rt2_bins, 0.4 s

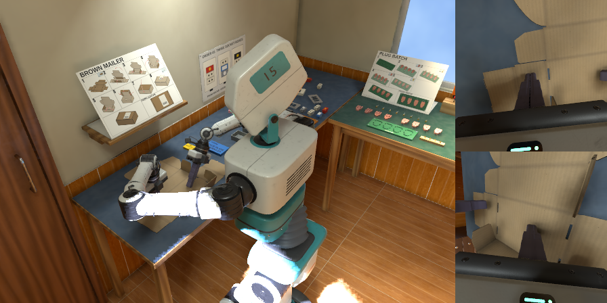R 509 -45 16, 0 59 -81, 2 -81 -59, 0. L 530 143 28, 10 -8 -99, 2 -100 8, 0. Base. Camera -482 881 1167, 51 -63 -58, -79 -61 -4

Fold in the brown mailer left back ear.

0 128 128 128 128 128 128 253 167 132 122 127 127 128 171 128 128 128
